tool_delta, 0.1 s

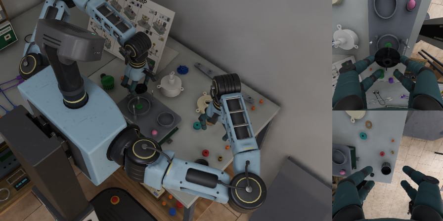R 168 1006 663, -1 100 0, 83 0 -55, 62, tips 18 -39 131, 19 39 131, -19 38 131, -19 -39 131. L -114 1022 866, -10 99 8, -59 1 -80, 48, tips 19 31 131, 19 -32 131, -19 -21 130, -19 21 129. Base. Camera 1230, 0 81 59, 100 0 0

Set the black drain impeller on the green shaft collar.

R500500500499500500499t500500500i500500500m500499500r500500500 L493501516502492510485t500494499i500511498m500500500r500500500 B500500500
